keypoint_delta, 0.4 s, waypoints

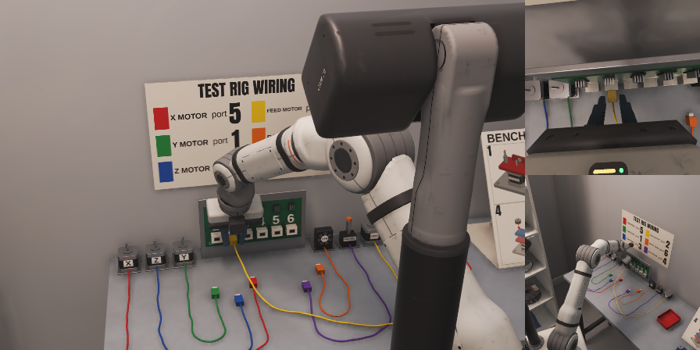R -68 679 1112, -7 92 39, 98 -1 19, 24. Camera 1597, 0 43 90, 100 1 0

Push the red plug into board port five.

R501496499504500501495500499
